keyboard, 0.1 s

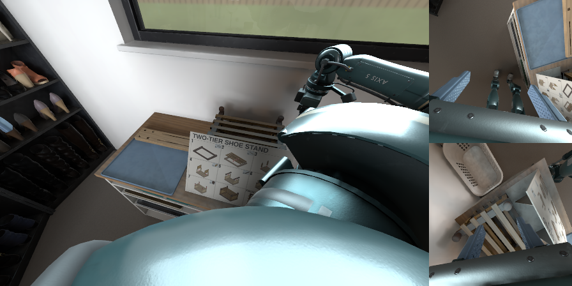R 312 334 419, 0 100 0, -59 0 -81, 60. L -459 180 176, 0 100 0, 74 0 67, 110. Base. Head -42 47. Camera 676, 0 73 68, 100 0 0

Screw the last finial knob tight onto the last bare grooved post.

esc
